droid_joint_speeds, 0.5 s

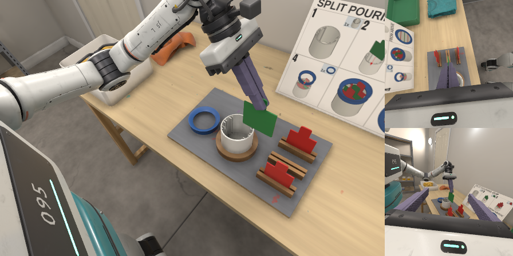R joints 6 39 37 113 -55 91 -43, 374 -272 1163, 31 95 -7, 95 -31 1, 128. L joints 60 23 -36 93 -107 98 -25, 529 60 1026, 14 -52 -84, -97 -24 -1, 2. Torso joints 378. Base. Camera 243 -159 1424, 27 53 -80, 80 -59 -12

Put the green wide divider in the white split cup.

[0.00, 0.00, 0.00, 0.00, 0.00, 0.00, 0.00, 0.00, -0.18, 0.22, 0.15, 0.17, 0.08, 0.03, -0.09, 1.00, 0.001, 0.000, 0.000, 0.000]
